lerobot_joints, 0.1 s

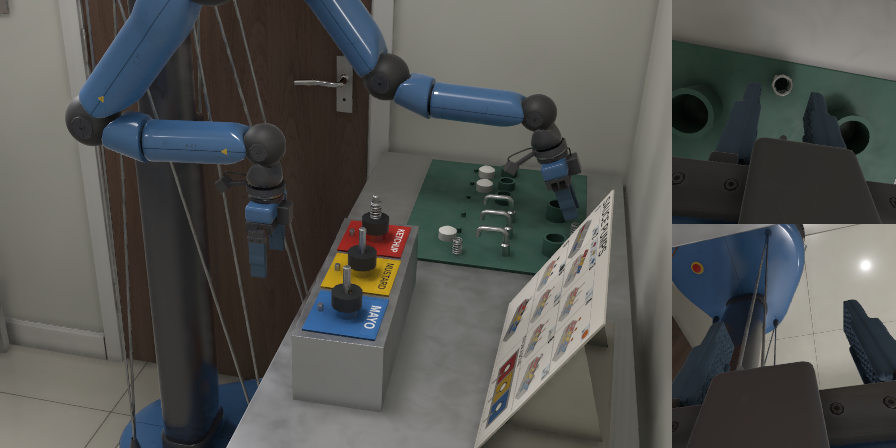R joints -1 -46 140 0 -93 1, 162 -214 92, 0 0 -100, 0 -100 0, 94. L joints -6 31 59 -3 -66 6, 702 163 76, 40 0 -91, 0 -100 -1, 38. Torso joints 786. Base. Camera 630 -1579 925, -21 86 -47, 97 24 1
{"right_j1.pos": -1.0, "right_j2.pos": -46.5, "right_j3.pos": 139.9, "right_j4.pos": -0.1, "right_j5.pos": -93.4, "right_j6.pos": 1.3, "right_grip.pos": 100, "left_j1.pos": -5.8, "left_j2.pos": 30.7, "left_j3.pos": 59.4, "left_j4.pos": -2.8, "left_j5.pos": -66.5, "left_j6.pos": 6.1, "left_grip.pos": 40, "t1.pos": 785.9, "forward.pos": 0.0, "left.pos": 0.0, "turn_left.pos": 0.0}

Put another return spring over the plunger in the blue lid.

{"right_j1.pos": -1.1, "right_j2.pos": -46.5, "right_j3.pos": 139.9, "right_j4.pos": -0.1, "right_j5.pos": -93.4, "right_j6.pos": 1.3, "right_grip.pos": 100, "left_j1.pos": -5.7, "left_j2.pos": 31.2, "left_j3.pos": 57.6, "left_j4.pos": -2.7, "left_j5.pos": -64.9, "left_j6.pos": 6.1, "left_grip.pos": 40, "t1.pos": 785.8, "forward.pos": 0.0, "left.pos": 0.2, "turn_left.pos": 0.0}
